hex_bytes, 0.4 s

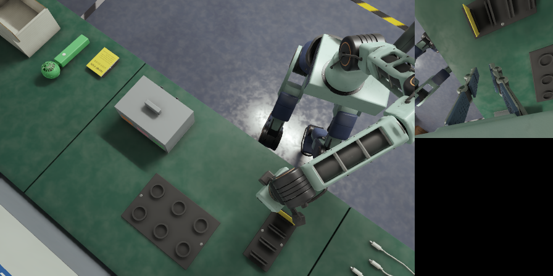R 170 941 149, -2 99 13, -70 8 -71, 28. Base. Camera 1083, 0 95 31, 100 0 0

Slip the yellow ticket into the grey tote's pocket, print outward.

C467DE9027308CC6B8CCA800800800
